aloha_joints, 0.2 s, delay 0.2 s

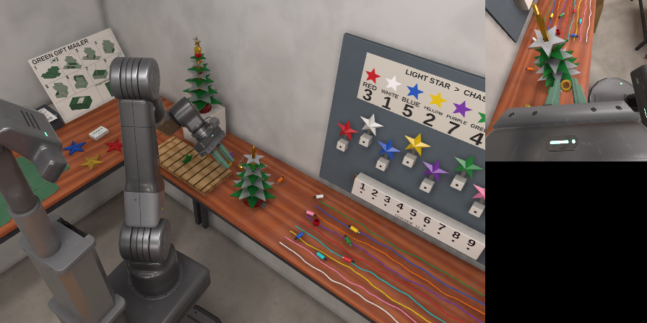R joints -28 30 107 -42 71 -42, 460 -1 178, 5 -69 -72, -100 -7 0, 22. Torso joints 427. Base. Camera -365 -581 1112, 62 39 -68, 53 -85 0
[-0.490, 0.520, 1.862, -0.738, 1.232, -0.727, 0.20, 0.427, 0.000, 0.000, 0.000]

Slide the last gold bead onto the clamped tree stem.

[-0.384, 0.314, 1.814, -0.818, 1.252, -1.073, 0.00, 0.427, 0.000, 0.000, 0.000]
